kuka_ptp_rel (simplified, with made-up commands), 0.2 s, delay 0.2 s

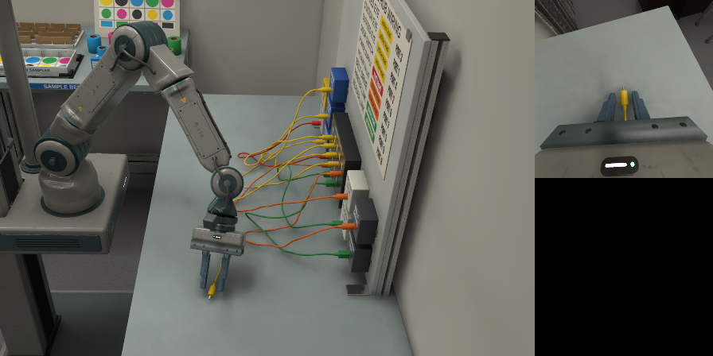R joints 10 32 -25 110 -38 35 102, 448 -361 24, -13 -57 -81, -98 20 1, 28. Torso joints 444. Base. Camera 494 -1257 968, 5 81 -59, 100 -3 4

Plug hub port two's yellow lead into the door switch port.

PTP_REL {A1 -0.13, A2 0.03, A3 -0.04, A4 0.09, A5 -0.04, A6 -0.05, A7 0.16}
